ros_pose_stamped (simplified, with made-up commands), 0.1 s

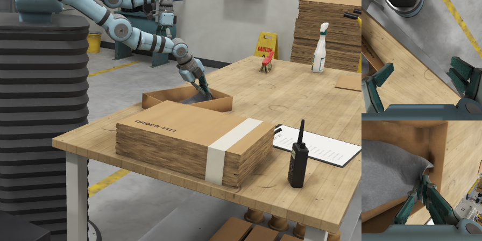R 638 -132 66, 58 16 -80, 76 26 60, 3. L 552 212 187, 0 0 -100, 0 100 0, 120. Camera -12 -1875 588, 29 90 -33, 96 -28 6
right_pose: {position: {x: 0.6377, y: -0.1320, z: 0.0663}, orientation: {x: 0.556, y: 0.768, z: 0.247, w: 0.198}}
right_gripper: {position: 0.0032}
left_pose: {position: {x: 0.5521, y: 0.2120, z: 0.1873}, orientation: {x: 0.000, y: -1.000, z: 0.000, w: 0.000}}
left_gripper: {position: 0.1200}

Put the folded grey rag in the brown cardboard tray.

right_pose: {position: {x: 0.6393, y: -0.1315, z: 0.0651}, orientation: {x: 0.555, y: 0.765, z: 0.256, w: 0.205}}
right_gripper: {position: 0.0000}
left_pose: {position: {x: 0.5522, y: 0.2118, z: 0.1875}, orientation: {x: 0.000, y: -1.000, z: 0.000, w: 0.000}}
